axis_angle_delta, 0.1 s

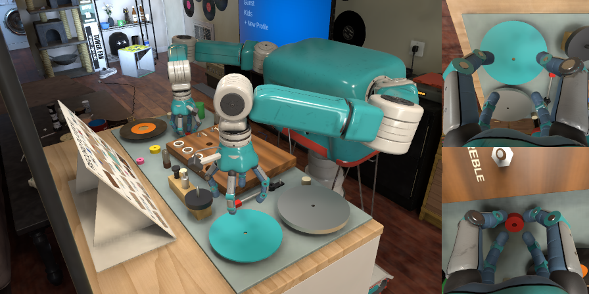R 445 -224 30, 0 0 -100, 70 -71 0, 34, tips 0 -24 123, 23 0 123, 0 24 123, -23 0 123. L 572 293 136, 1 0 -100, 71 -71 1, 76, tips 0 45 123, 45 0 123, 0 -45 123, -45 0 123. Base. Camera 883 797 584, -42 -76 -49, -86 52 -6

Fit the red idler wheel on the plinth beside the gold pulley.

right position: -0.1 0.0 -0.5; gripper: 3.4; thumb: 0.0 0.0 0.0; index: 0.0 0.0 0.0; middle: 0.0 0.0 0.0; ring: 0.0 0.0 0.0
left position: 0.0 0.0 0.0; gripper: 7.6; thumb: 0.0 0.0 0.0; index: 0.0 0.0 0.0; middle: 0.0 0.0 0.0; ring: 0.0 0.0 0.0
base: 0.0 0.0 0.0
